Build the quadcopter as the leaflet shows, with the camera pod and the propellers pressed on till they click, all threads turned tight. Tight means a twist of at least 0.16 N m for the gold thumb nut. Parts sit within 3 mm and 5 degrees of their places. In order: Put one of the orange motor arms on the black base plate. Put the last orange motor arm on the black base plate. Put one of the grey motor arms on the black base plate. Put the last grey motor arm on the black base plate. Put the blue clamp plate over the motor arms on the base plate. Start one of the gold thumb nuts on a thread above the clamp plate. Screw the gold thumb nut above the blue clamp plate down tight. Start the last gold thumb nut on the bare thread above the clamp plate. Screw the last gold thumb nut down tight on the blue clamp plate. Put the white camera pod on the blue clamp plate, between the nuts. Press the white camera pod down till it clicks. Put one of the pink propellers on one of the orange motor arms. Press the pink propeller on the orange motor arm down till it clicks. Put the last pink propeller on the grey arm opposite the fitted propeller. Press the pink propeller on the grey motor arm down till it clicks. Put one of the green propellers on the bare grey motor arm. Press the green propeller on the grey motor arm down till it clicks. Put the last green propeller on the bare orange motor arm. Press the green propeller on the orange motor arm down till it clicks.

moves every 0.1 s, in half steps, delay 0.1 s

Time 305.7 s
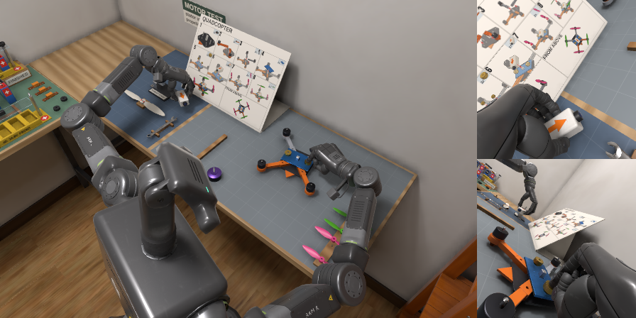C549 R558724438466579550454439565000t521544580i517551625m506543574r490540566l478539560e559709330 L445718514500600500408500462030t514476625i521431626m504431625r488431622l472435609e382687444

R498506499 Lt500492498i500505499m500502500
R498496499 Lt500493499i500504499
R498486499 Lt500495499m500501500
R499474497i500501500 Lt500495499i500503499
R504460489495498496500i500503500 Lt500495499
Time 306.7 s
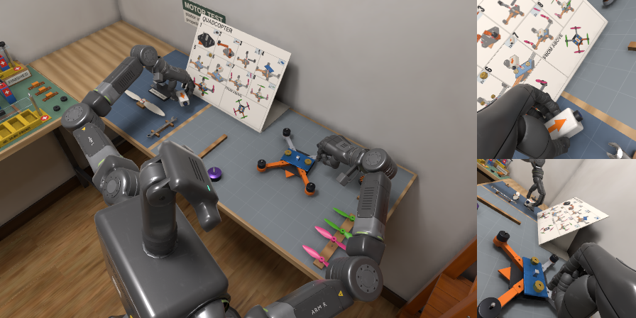C549 R565711428481594528446466577000t521544580i518546624m506543574r490540566l478539560e565692327 L445718514500600500408500462030t515476625i521431626m504431625r487431622l472435609e381687444

R525486462476500483500i500501500e504452499
R510494482488500492500i500501500
hold
R499498497i500501500 Lt501486497i499508499m500504499
hold
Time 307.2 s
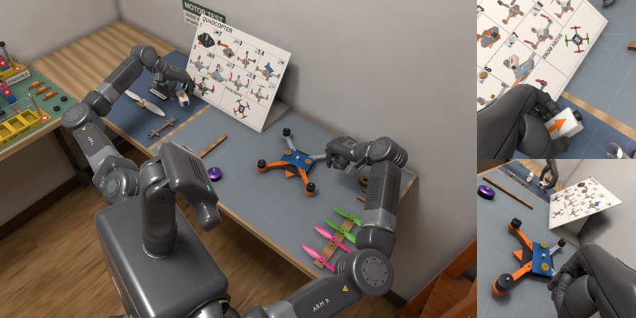C549 R569709423488598517444479580000t521544580i518545624m506543574r490540566l478539560e566685326 L445719514500600500408500462029t515476624i521431625m504431625r487431621l472435609e381687444

hold
Lt500488497i500508498
R504496489500508500500 L504482495500502500500t500491498i500506498m501503499r501501500
R509490473498522499500i499500500 L510456489500504500500t499492498r501500500
R519484456494542498500 L535438472500510500500t499492498i500505499m500502499
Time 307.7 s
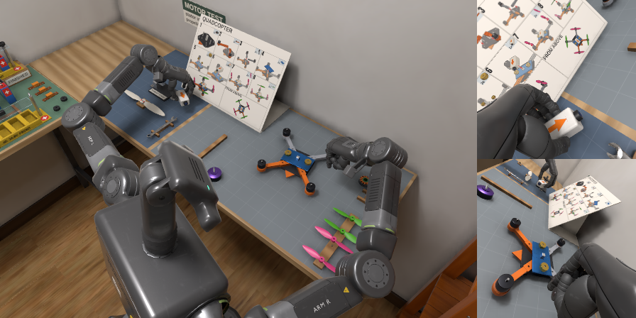C549 R569709422489598517447480582000t521544580i518545624m506543574r490540566l478539560e567685325 L446717514500600499407500463030t515476624i520431625m504431625r488431622l472435609e382687444

R527478439491558497500i500502501 L570438450502518501500t500489498i500506499m500503499
R531474432489566496500i500502501 L596452433502526501500t501484497i500508499m500504499r500501500
R532472431488570498500i500502501 L608468424500528500500t501483496i500509498
R532472431487572500500e514448429 L608480423500530500500t501485497
R534472431489574501500e507446435 L610484423500530500500t501489498i500507498m500504499
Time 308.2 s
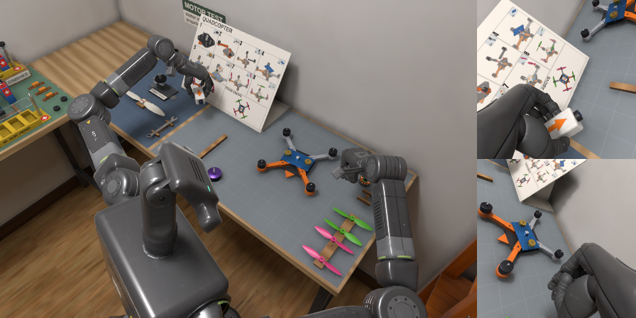C549 R577704407499599511495489599000t521544580i518547624m506543574r490540566l478539560e574680304 L466705500500600500402500480029t515475624i521431626m504431625r488431622l472435609e387682448

R534472431489572502500 L610484423500530500500t501491498i500506499m500503499e548458520
R533474433488568504500 L611484421498530499500t501493498i500505499e554452520
R530476443490558505500 L611486421501530498500t500494499i500504499m500502499e559452520
R524484455492546504500 L610492423501530498500e568454519
R514488471495530503500 L613498422501530498500t500490498i500505499
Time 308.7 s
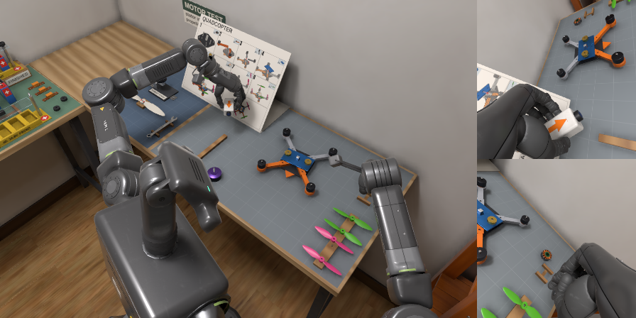C549 R585698390500600502552498586000t521544580i518548625m506543574r490540566l478539560e575668291 L497702479499600501400499509030t515477625i521431626m504431625r488431622l472435609e403669455

L610502423501528498500t501487497i500506498m500503499
L611508421499528497500
L611512421499530497500
R499498497 L608514423500530500500t501485497i499508499m500504499e606476504
L611514421501530498500t501483496i499510498m500505499r500502500e614480498
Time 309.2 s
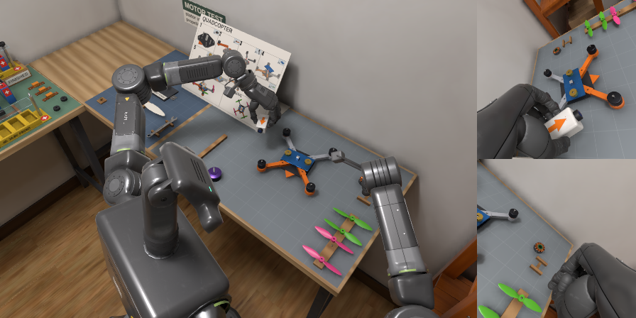C549 R586697389500600500557500582000t521544580i518548625m506543574r490540566l478539560e575667291 L522705462500600500405500532029t515476624i521431625m504431625r488431622l472435609e421663458

L608516424501528498500t501482496e615488492
L603522427501528498500t501485497i500510498e614502488
L586528438501524498500t500488497i500508498m501504498e597510488
L556536460501516498500t500490498i500507499m501503499
L526530479t500493498i500505499
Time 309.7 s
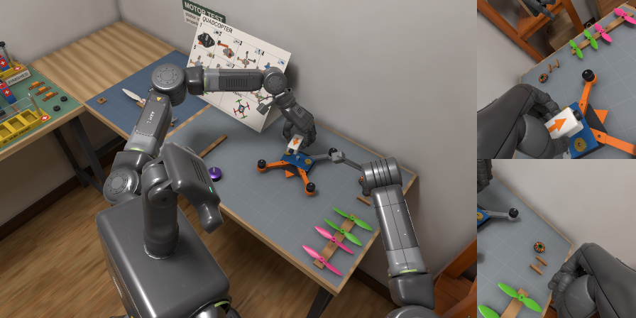C549 R586698389500600500557500582000t521544580i518548625m506543574r490540566l478539560e575667291 L547711445500600500415500553029t515476625i521431626m504431625r488432622l472435609e449660455

L507516492t500494499m500502500
Lt500495499i500504499r500501500
Lt500493499i500504499
Lm500502499
hold
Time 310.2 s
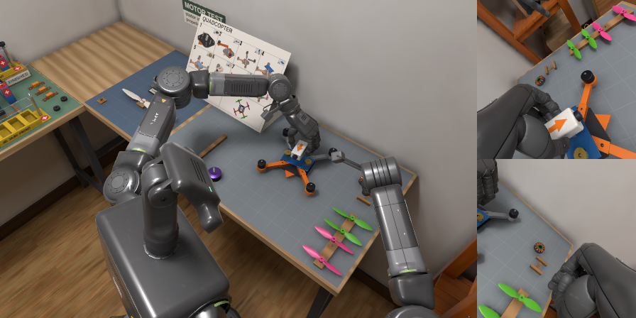C549 R586697389500600500557500582000t521544580i518548625m506543574r490540566l478539560e575667291 L549714444501600501416500554030t515477625i521431626m504431625r488432622l472435609e453662455

hold
L496496499
L494496498t500491498i500505499
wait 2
Lt500490498r500502499
Lt500489498i499506499m500503499
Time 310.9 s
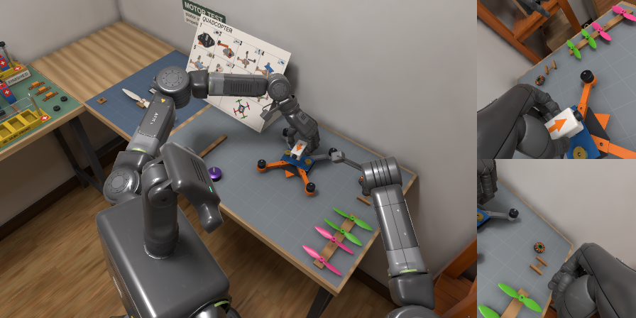C549 R586697389500600500557500582000t521544580i518548625m506543574r490540566l478539560e575667291 L549714444501600501416500554030t515476625i521431626m504431625r488432622l472435609e452662455

L499498497500502500500
L499506497r500501500
L498514499500502500500t500491498
L496518499m500502499
L496518499500502500500t500492499i500505499
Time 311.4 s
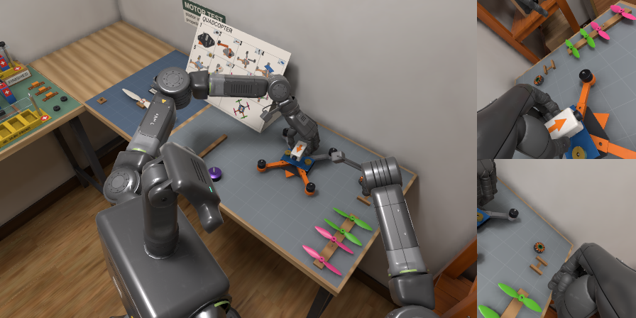C549 R586697389500600500557500582000t521544580i518548625m506543574r490540566l478539560e575667291 L548716444501600501416500555030t515476625i520431626m504431625r488432622l472435609e452664455

L499514497
L499508497
L499504497t500493499m500502500
L499504497t500494499i500504499
L499504497t500495499i500503499m500501500
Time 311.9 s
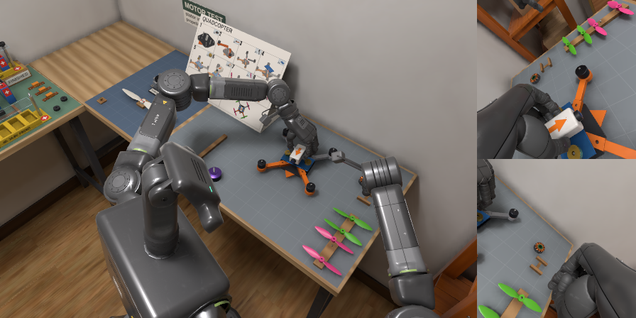C549 R586697389500600500557500582000t521544580i518548625m506543574r490540566l478539560e575667291 L548720444501600500417500556030t515477625i520431626m504431625r488432622l472435609e452666456

L499504497t500496499
L499504497
L498504499t500495499
Lt500491498i500504499
Lt500488497i500506499m500502499
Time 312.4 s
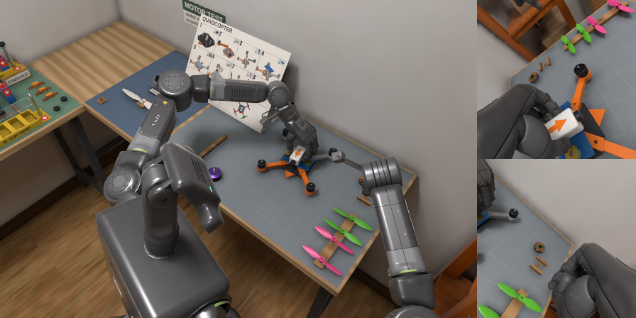C549 R586697389500600500557500582000t521544580i518548625m506543574r490540566l478539560e575667291 L548721444501600500417500556031t515477625i521431625m504431625r488432622l472435609e452666456

Lt500487497
Lt500486497i500508498m500503499
Lm500504499
Lt500493499i500505499m500502500
Lt500499500i500500501m501500500r500501500
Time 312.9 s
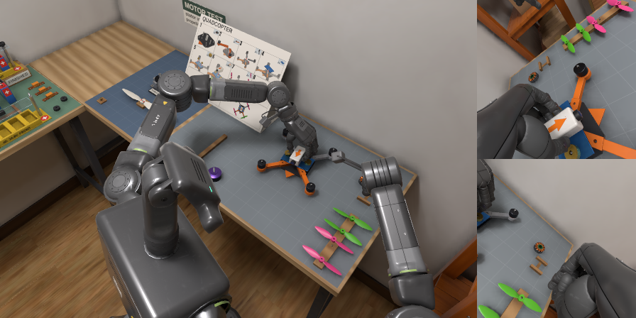C549 R586697389500600500557500582000t521544580i518548625m506543574r490540566l478539560e575667291 L548721444501600500417500556029t515476624i521431625m504431625r488432622l472435609e452666456

Lt500501500i500499500m500499500r500499500l500499500
Lt500501500i500498500m500498500r500498500l500498500
Lt500502500i500498500m500497500r500497500l500497500
Lt500502500i500497500m500497500r500497500l500497500
Lt500504500i500496500r500496500l500496500
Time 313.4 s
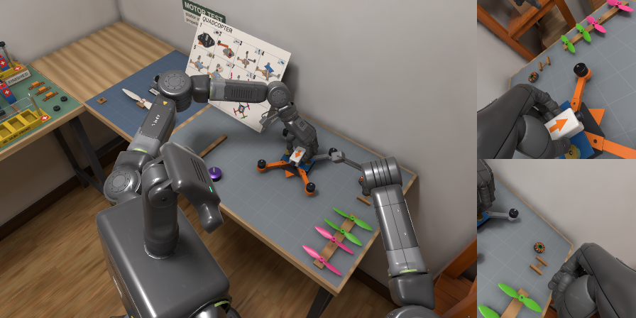C549 R586697389500600500557500582000t521544580i518548625m506543574r490540566l478539560e575667291 L548721444501600500417500556035t515478625i521428626m504428625r488429622l472432609e452666456

Lt500503500r500496500l500492500
Lt500501500i500499500m500499500l500492500
hold
L499494497r500500499
L499488497
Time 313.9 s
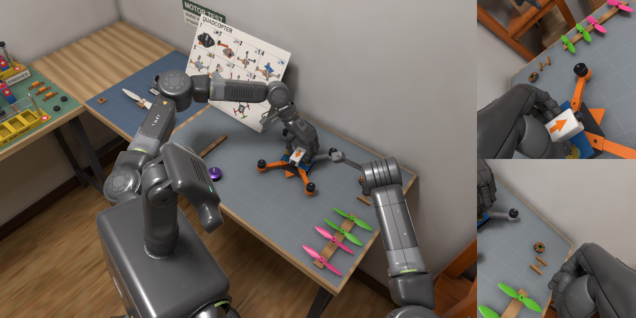C549 R586697389500600500557500582000t521544580i518548625m506543574r490540566l478539560e575667291 L548721444501600500417500556040t515481625i521425626m504426625r488425622l472423609e452666456

L499480497
L499480497499500502500e506490496
L501480498e510490495
L500482500e508492496
L498486499e505492497
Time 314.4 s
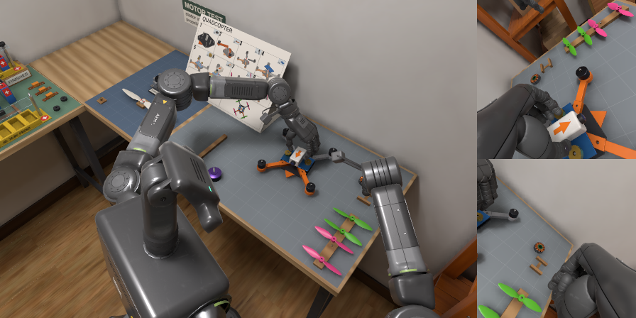C549 R586697389500600500557500582000t521544580i518548625m506543574r490540566l478539560e574667291 L548717444500600500417500556040t515481625i521425626m504426625r488425621l472423609e453664455

Le503496499
hold
hold
Lt500494500i500507500m500505500r500504500l500505500
L499498497
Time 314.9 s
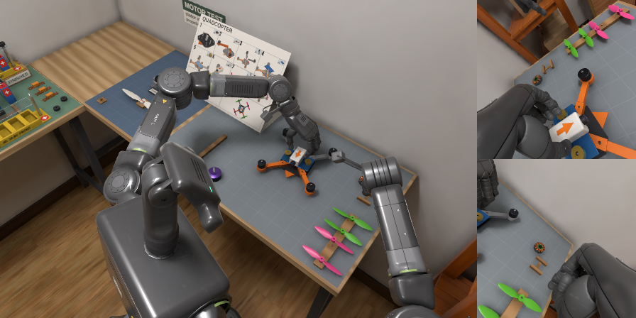C549 R586697389500600500557500582000t521544580i518548625m506543574r490540566l478539560e575667291 L548716444500600500417500556040t515481625i521425626m504426625r488425621l472423609e453663455

Lt500494500i500507499m500505500r500504500l501505500
Lt500495500i500508499m500505500r500504500l501505500
Lt500495500m500505500r500504500l500505500
Lt500495500i500505500m500505500r500504500l500505500
Lt500495500i500504500m500505500r500504500l500505500
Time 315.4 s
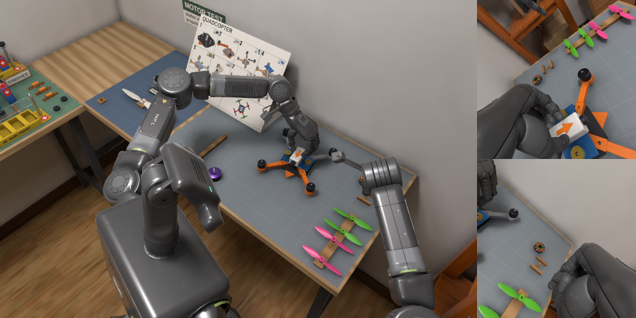C549 R586697389500600500557500582000t521544580i518548625m506543574r490540566l478539560e575667291 L548716444500600500417500556021t515472625i521437625m504434625r488432621l473431609e453663455

Lt500495500i500504500m500505500r500504500l500506500
Lt500495500i500505500m500505500r500504500l500505500
Lt499495500i500504500m500505500r500504500l500506500
Lt499495500i500505500m500505500r500504500l500506500
Lt500495500i500505500m500505500r500504500l500506500
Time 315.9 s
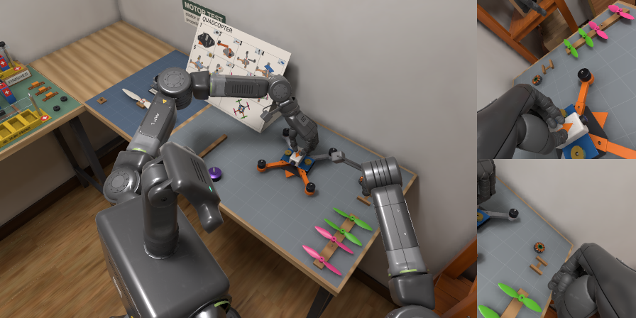C549 R586697389500600500557500582000t521544580i518548625m506543574r490540566l478539560e575667291 L548716444500600500417500556005t515463625i521444625m504443625r488439621l472441609e453663455

Lt500494500i500505500m500505500r500504500l500505500
Lt501494498i500503499m500502499r500507500
Lt502478491i499512495m500506497r500507500
Lt504469484i498518492m501509496
L498500499t503479491i499513495m501505498
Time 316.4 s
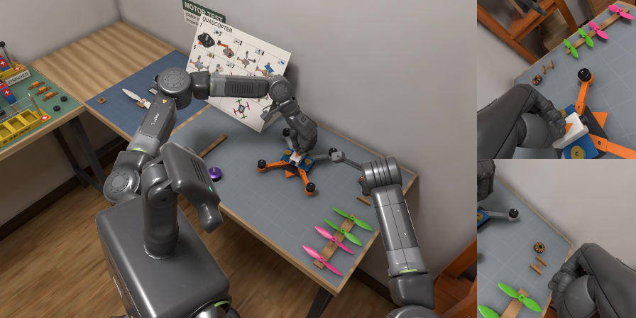C549 R586697389500600500557500582000t521544580i518548625m506543574r490540566l478539560e575667291 L548716444500600500417500556000t514455623i521448626m504449624r488447621l472447609e453663455

L498504499t502490496i499508497m500502499
L498508499t500500499i498503499m499500500
L499510497t500501499i499502499m499500500
L499512497
L498520499
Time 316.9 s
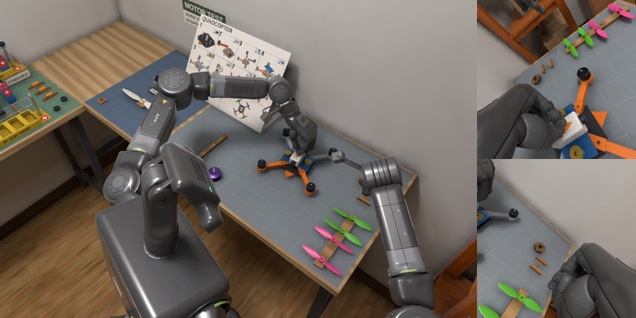C549 R586697389500600500557500582000t521544580i518548625m506543574r490540566l478539560e575667291 L548717444500600500417500556000t514457623i522449625m503449625r488449621l472447609e453664455

L497526501m501500500
L497532501t503481492i499510496m501504498
L497538501t506463479i498520490m501509495
L495542503t509453467i497526485m501513493
L492544504
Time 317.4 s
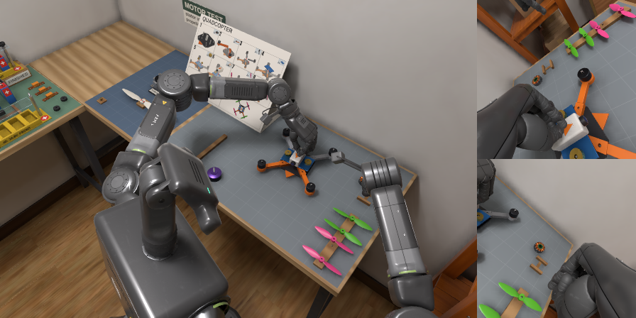C549 R586697388500600501557500582000t521544580i518548625m506543574r490540566l478539560e575667291 L549718443502600500417502555000t513454622i522452624m504450624r488449621l472447609e453665455

Lt511458469i498524485
hold
Lt510460470i497523486
Lt509462472i497522487m501511494
hold
